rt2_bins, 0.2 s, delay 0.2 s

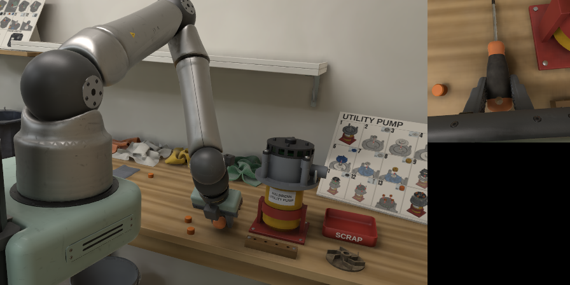R 422 -94 27, 57 10 -82, 17 -99 0, 32. Base. Camera -325 -480 448, 84 48 -25, 51 -86 7

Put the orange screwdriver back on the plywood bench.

0 128 128 127 128 128 128 188 128 128 128
